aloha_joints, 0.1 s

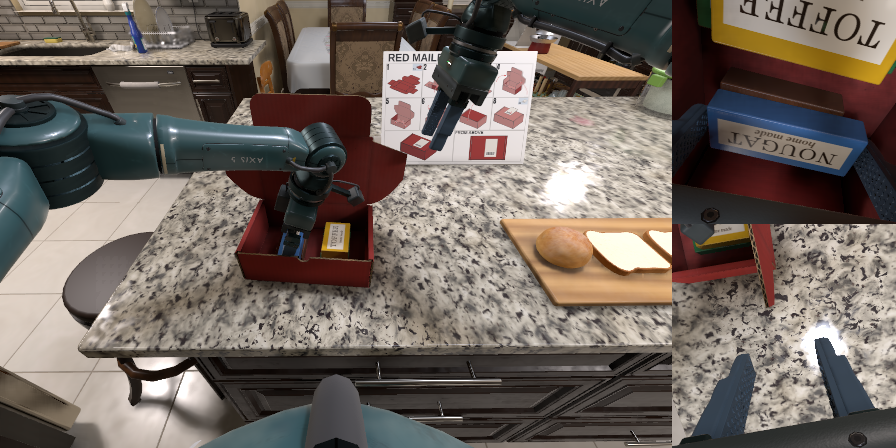R joints 111 27 -100 60 -64 93 -56, 575 -165 1138, -1 21 -98, 100 0 -1, 47. L joints 97 13 -107 80 -93 91 -28, 511 87 955, 8 32 -95, -99 9 -5, 109. Torso joints 416. Base. Head 0 42. Camera 113 0 1351, 74 0 -67, 0 -100 0
[1.686, 0.223, -1.865, 1.404, -1.616, 1.589, -0.484, 0.99, 1.933, 0.472, -1.743, 1.049, -1.109, 1.617, -0.977, 0.42, 0.416, 0.000, 0.000, 0.000, 0.001, 0.733]

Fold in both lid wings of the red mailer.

[1.689, 0.221, -1.863, 1.403, -1.613, 1.593, -0.484, 1.00, 1.933, 0.472, -1.743, 1.049, -1.109, 1.617, -0.977, 0.42, 0.416, 0.000, 0.000, 0.000, 0.001, 0.733]
